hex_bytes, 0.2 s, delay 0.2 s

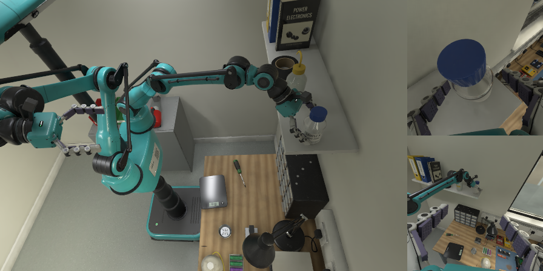R -346 431 376, 93 31 18, 16 7 -98, 116. L 282 666 471, 62 67 -40, -54 0 -84, 116. Camera 2245, -13 80 59, 99 16 0

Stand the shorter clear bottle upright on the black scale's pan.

8008008008008008000008017F67FE8017F8800863
